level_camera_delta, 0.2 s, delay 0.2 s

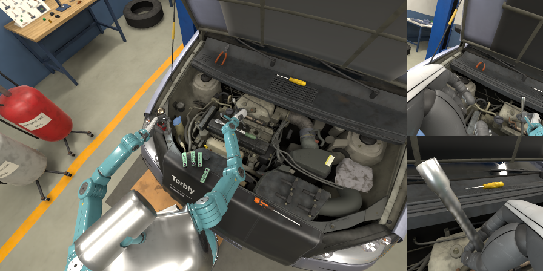R 168 1065 767, -3 60 80, 93 -28 25, 0, tips 16 38 123, 18 50 124, 6 45 64. L -222 839 522, 88 46 14, 12 7 -99, 18, tips 18 -24 107, 17 -70 108, 7 -43 74. Base. Camera 2006, -6 88 48, 100 7 0

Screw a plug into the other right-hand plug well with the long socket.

R583499501499513518500t499501500i499500500m500499503 L500500500500500500501t500500500i500500500m500499499 B500500500
